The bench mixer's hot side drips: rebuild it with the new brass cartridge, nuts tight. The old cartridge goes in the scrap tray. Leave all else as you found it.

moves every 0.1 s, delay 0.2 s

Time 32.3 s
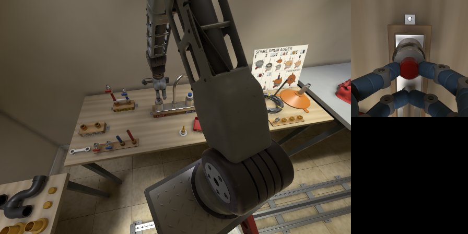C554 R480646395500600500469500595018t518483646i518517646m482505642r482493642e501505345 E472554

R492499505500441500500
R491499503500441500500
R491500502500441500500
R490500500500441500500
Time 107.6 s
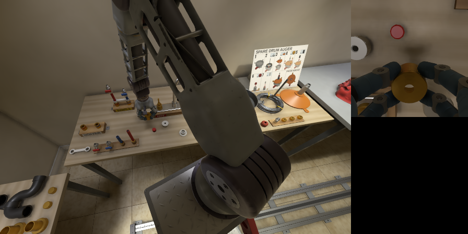C554 R461657370500600500403500476018t519483645i518517645m482517646r482483645e484508337 E472554

R517468528500464500500
R519475531500464500500
R521486535500464500500
R520495535500465500500
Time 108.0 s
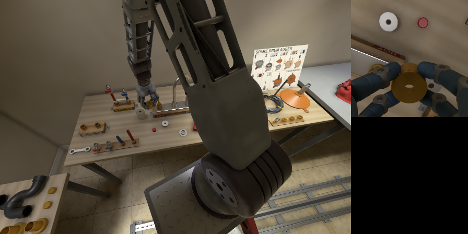C554 R466640378500600500422500438018t519483645i518517645m482516646r482483645e493498333 E472554

R517508528500471500500
R511518517500478500500
R505525508500488499500
R501525503
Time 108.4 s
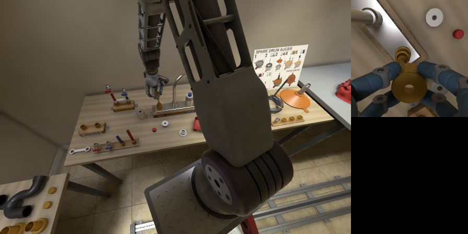C554 R474637391500600500459499409018t519483645i518517645m482516646r482483645e500500339 E472554

R499517500
hold
hold
hold
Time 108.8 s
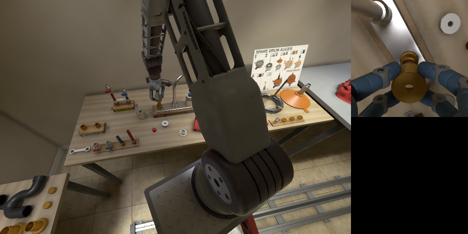C554 R475647393501600499469500405018t519483645i518517645m482516646r482483645e498506344 E472554

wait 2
R500501500
R500503500
R500504500
R500505500
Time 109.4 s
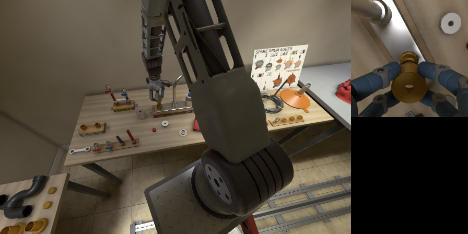C554 R475647393501600500469500405018t519483645i518517645m482516646r482483645e498506344 E472554

R500505500
R500505500
R500505500
R500506500
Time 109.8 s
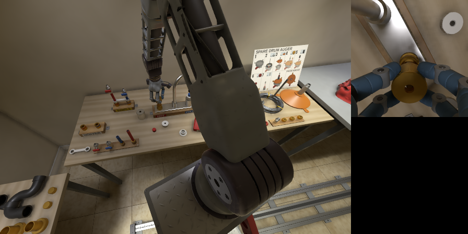C554 R475649393500600500469500405018t519483645i518517645m482516646r482483645e497508345 E472554

R500505500
R500505500
R500505500
R500505500
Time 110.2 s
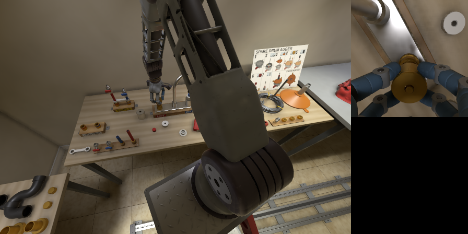C554 R475652393501600500469500405018t519483645i518517645m482516646r482483645e497509346 E472554

R500505500
R500505500
R500505500
R500505500
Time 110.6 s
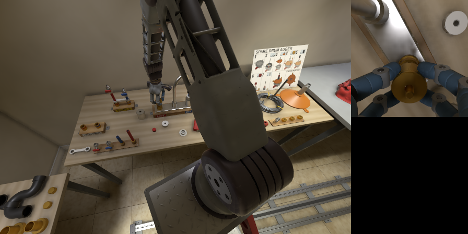C554 R475654393501600500469500405018t519483645i518517645m482516646r482483645e497511347 E472554

R500505500
R500505500
R500505500
R500505500
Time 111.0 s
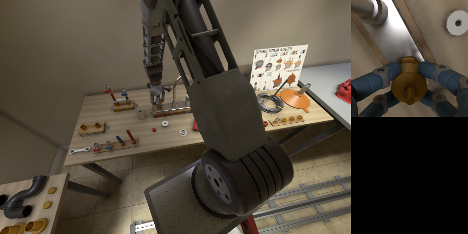C554 R475656393501600500469500405018t519483645i518517645m482516646r482483645e496512348 E472554

R500505500
R500505500i501481493m501481492r501520492
R500503500
R500500500i501481492m501481492r501519492
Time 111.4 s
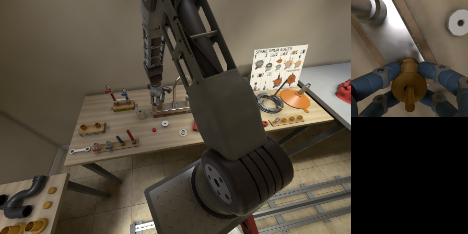C554 R475658393501600500469500405018t519483645i518517645m482516646r482483645e495514349 E472554

hold
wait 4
R500500500500512500500t499514494i501479491m501479491r501521491
R500500500501526500500i501478490m501478490r501522490
R500501500501541500500t499515493i501478490m501478490r501522490
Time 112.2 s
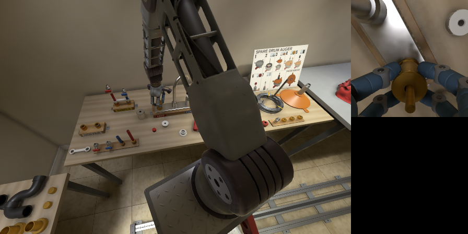C554 R475658393500600500468500405018t519483645i518517645m482516646r482483645e496514349 E472554

R500501500500552500500i501478490m501478490r501522490
R500501500500558500500i501479491m501478490r501522490
R500501500500560500500i501478491m501478490r501522490
R500501500500560500500i501478491m501478490r501522490
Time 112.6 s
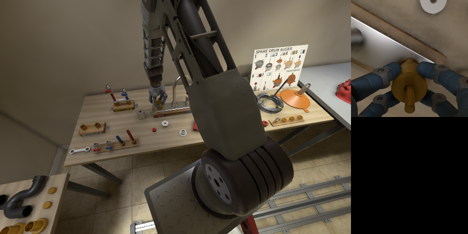C554 R475658393500600500418500443017t519483645i518517645m482516645r482483645e496514349 E472554

R500501500500559500500t499515494i501478491m501478490r501522490
R500501500500559500500i501478491m501478490r501522490
R500501500500560500500i501479491m501478490r501522490
R500501500500560500500i501479491m501478490r501522490
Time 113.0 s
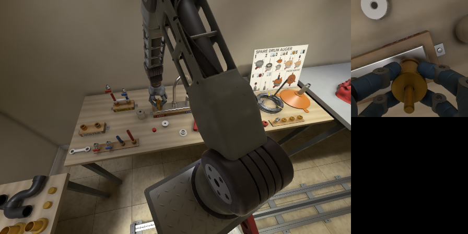C554 R475658393500600500403500525017t519483645i518517645m482516645r482483645e496514349 E472554

R499501500501560500500i501479490m501478490r501522490
R499501500501560500500i501479490m501478490r501522490
R499500500500559500500i501479491m501478490r501522490
R500500500500559500500i501479491m501478490r501522490
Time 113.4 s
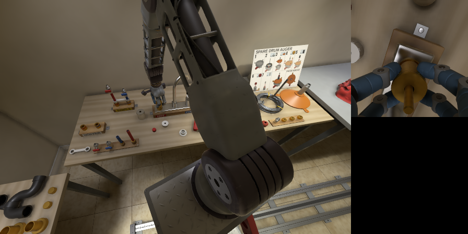C554 R475659393500600500457500590017t519483645i518517645m482516645r482483645e496514349 E472554

R499501500500560500500i501479491m501478490r501522490
R499501500500560500500i501479491m501478490r501522490
R499500500500560500500i501479491m501478490r501522490
R499500500500560500500i501479491m501478490r501522490
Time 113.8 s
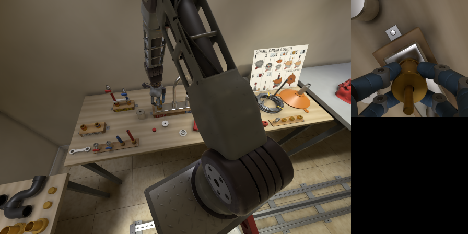C554 R475659393500600500550500586017t519483645i518517645m482516645r482483645e496514349 E472554

R499501500500560500500i501479491m501478490r501522490
R499501500500559500500i502479491m502478490r501522490
R499500500500559499500i502479491m502478490r502522490
R499500500500560499500i502478491m502478490r502522490
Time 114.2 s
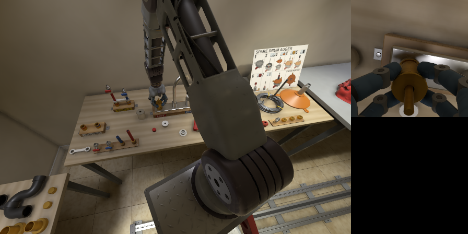C554 R475659393500600500596501528017t519484645i518517645m482516645r482484645e496514349 E472554

R499501500501558500500i502478491m502478490r502522490
R500500500501550500500i502478490m502478490r502522490
R500500500500539500500i502478490m502478490r502522490
R499501500500522500500i502478490m502478490r502522490
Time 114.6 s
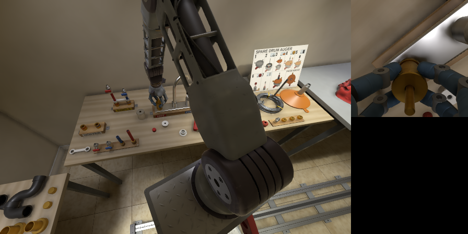C554 R475659393500600500585500447018t519483645i518517645m482516645r482484645e496514349 E472554

R499500500500508500500i502478490m502478490r502522490
Ri502478490m502478490r502522490
Ri502478490m502478490r502522490
Rt499511495i501483493m501483493r501517493
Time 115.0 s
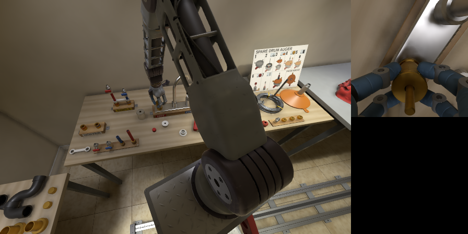C554 R475659393500600500567500426018t519483645i518517645m482516645r482484645e496514349 E472554

Rt500504498i500494498m500494498r500506498
R500499500500499500500t500499500i500501500m500501500r500499500
hold
R500498500500498500500t500499500
Ri500501500m500501500r500499500
R500499500500497500500t500497500i500502500m500502500r500498500
R500499500500487500500t499494500i500505500m500507500r500494500
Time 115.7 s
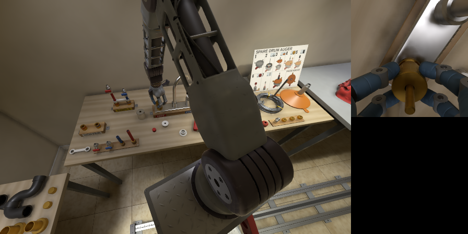C554 R475658393500600500568500427022t519481646i518519646m482519646r482481646e496514349 E472554

R500499500500475500500t499492500i500506500m500508500r500493500
R500500500499460500500t499495501r500495501
R500501500499448500500m500502501
R500501500500442500500t500500501i500501501
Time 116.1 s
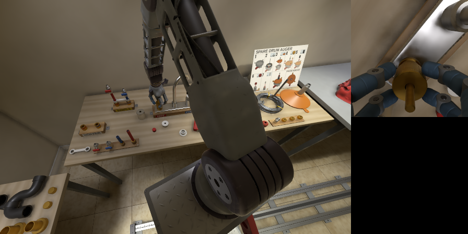C554 R475658393500600500581500441032t518476646i518523646m482524646r482477646e496513349 E472554

R500500500500441500500
R500500500500441500500
R500500500500440501500
R500500500500440501500
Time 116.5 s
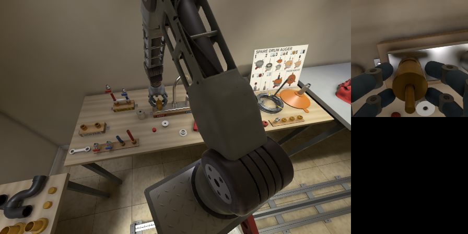C554 R475658393500600500599500516037t518474647i518526647m482526647r482474647e496514349 E472554

R500500500500441500500
R500500500500441500500
R500500500500441500500
R500500500500441500500
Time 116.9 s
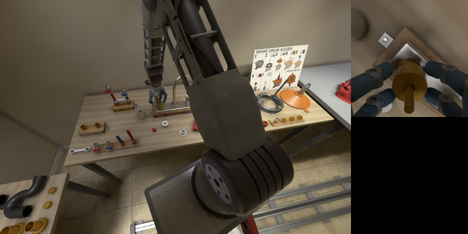C554 R475658393500600500551500586037t518474647i518526647m482526647r482474647e496514349 E472554

R500500500500441500500
R500500500500441500500
R500500500500441500500
R500500500500441500500
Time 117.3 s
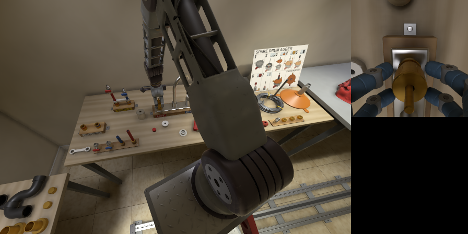C554 R475658393500600500459500591037t518474647i518526647m482526647r482474647e496514349 E472554

R500500500500441500500
R500500500500440500500
R500500500500440499500
R500500500500441499500
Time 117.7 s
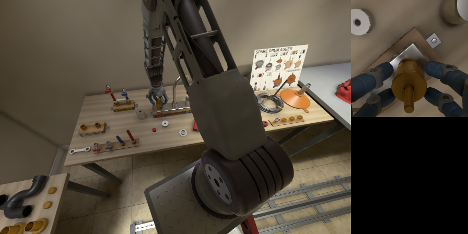C554 R475658393500600500408499538037t518474647i518526647m482526647r482474647e496513349 E472554

R500500500500441500500
R500500500499441500500
R500500500500442500500
R500500500500450500500
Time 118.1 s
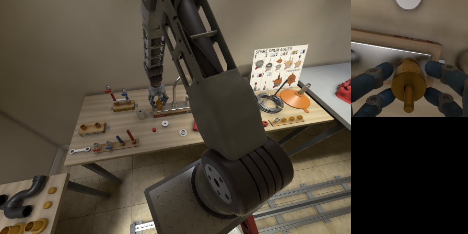C554 R475658393500600500416500445037t518474647i518526647m482526647r482474647e496514349 E472554

R500500500500462500500
R500500501500478500500
R500500500
hold
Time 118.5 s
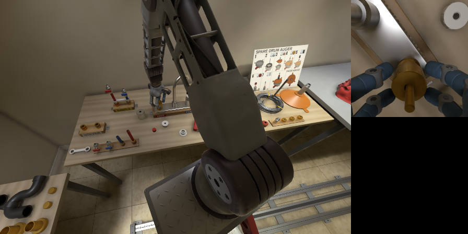C554 R475658393500600500467500406037t518474647i518526647m482526647r482474647e496514349 E472554

hold
Rt500504500i500496500m500496500r500504500
R500500500500501500500t500508500i500492500m500492500r500507500
Rt500510500i500489500m500489500r500510500
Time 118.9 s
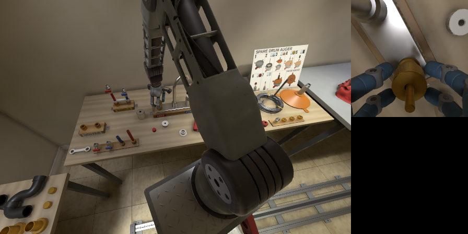C554 R475658393500600500469500405035t518474647i518526647m482525647r482475647e496514349 E472554

R500500500500501500500t500511500i500489500m500492500r500511500
R500500500500502500500t500504498i500494497m500494497r500506498
Rt500508496i500488494m500487494r500511495
Rt500511494i500482491m500482491r500516492
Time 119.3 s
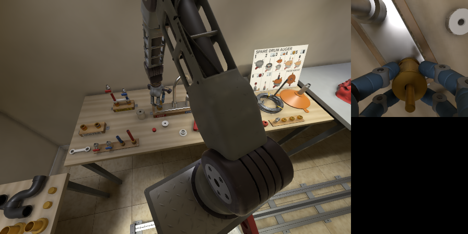C554 R475658393500600500468500405021t518482648i518519648m482519648r482482647e496513349 E472554

R500499500500503500500i500483493m500484493
R500499500500513500500i500485494r500515494
R500499500500525500500i500485494m500485494
R500499500500540500500
